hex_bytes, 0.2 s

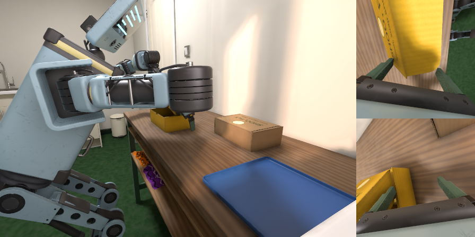R 34 231 810, 15 83 54, 41 44 -80, 110. L -130 137 1035, 6 100 3, -99 6 -11, 110. Base. Camera 297, -1 26 96, 100 3 0

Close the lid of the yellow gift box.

7F080381A88380682A0109328398047BC81263F007800800800
